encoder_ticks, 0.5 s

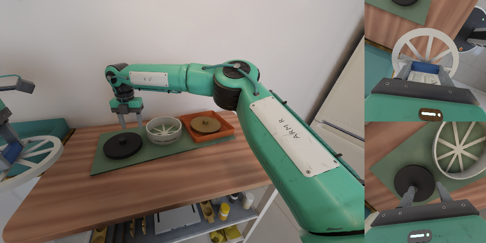R joints 114 -2 -107 60 -61 88 -110, 654 87 105, -1 0 -100, -22 -98 1, 60. L joints 150 60 -125 114 -58 96 154, 455 329 188, 0 -1 -100, -96 -29 0, 66. Torso joints 462. Base. Camera 143 -17 419, 83 -18 -52, -21 -98 0
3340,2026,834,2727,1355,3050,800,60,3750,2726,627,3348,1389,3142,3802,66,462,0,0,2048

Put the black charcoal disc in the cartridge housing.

3321,1949,823,2667,1363,3034,813,60,3750,2726,628,3349,1390,3141,3803,57,463,0,0,2048
